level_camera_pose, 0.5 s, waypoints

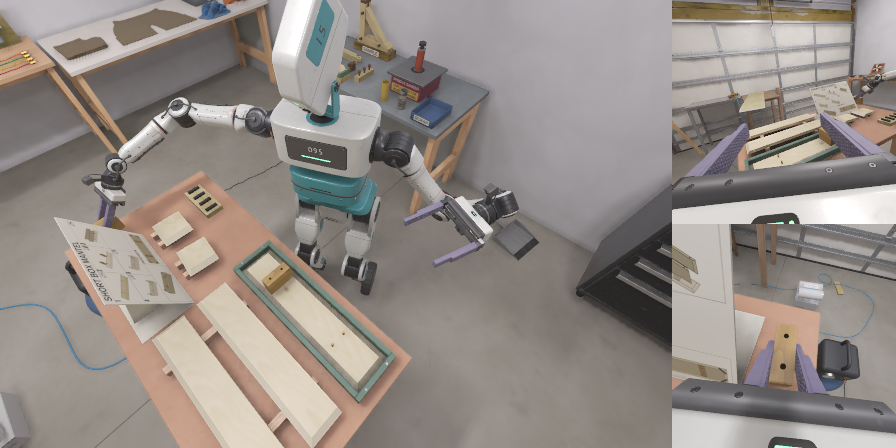R -914 934 691, -42 74 -52, -78 0 63, 33. L 208 675 436, -91 7 -40, -40 -1 91, 128. Base. Camera 1015, -2 81 59, 100 2 0
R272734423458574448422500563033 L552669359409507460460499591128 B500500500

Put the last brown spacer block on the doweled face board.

R317724433460577451423500563000
